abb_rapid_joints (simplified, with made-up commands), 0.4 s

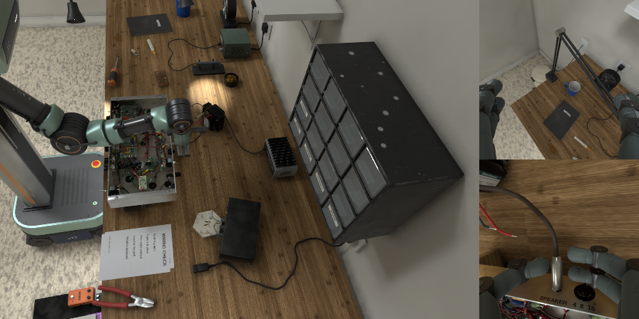R joints 33 11 75 26 -107 93, 584 -261 113, 3 26 -96, -1 -96 -26, 19, tips 0 -19 130, 12 17 131, -12 17 130. L joints 34 109 107 -102 91 -35, 428 605 613, 51 52 -69, 74 -68 3, 126, tips 0 75 145, 12 -74 147, -12 -74 147. Torso joints 705. Camera 536 -969 1056, 20 54 -82, 97 -21 11
T_ROB_R: MoveAbsJ [33.4,11.4,74.7,26.0,-106.9,92.7], v10, fine, tool0;
T_ROB_R: g_MoveTo 19.3;
T_ROB_R: Set_thumb [0.0,-19.5,129.8];
T_ROB_R: Set_index [11.5,16.9,131.0];
T_ROB_R: Set_middle [-11.5,17.0,130.4];
T_ROB_L: MoveAbsJ [33.5,109.4,106.7,-102.3,90.9,-34.6], v10, fine, tool0;
T_ROB_L: g_MoveTo 126.1;
T_ROB_L: Set_thumb [0.0,75.1,145.4];
T_ROB_L: Set_index [11.5,-74.1,146.5];
T_ROB_L: Set_middle [-11.5,-74.1,146.5];
Set_torso [705.3];

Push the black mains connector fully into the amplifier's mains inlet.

T_ROB_R: MoveAbsJ [36.6,11.9,79.8,25.4,-112.1,94.8], v150, fine, tool0;
T_ROB_R: g_MoveTo 28.8;
T_ROB_R: Set_thumb [0.0,-23.6,129.3];
T_ROB_R: Set_index [11.5,22.5,130.4];
T_ROB_R: Set_middle [-11.5,22.7,130.4];
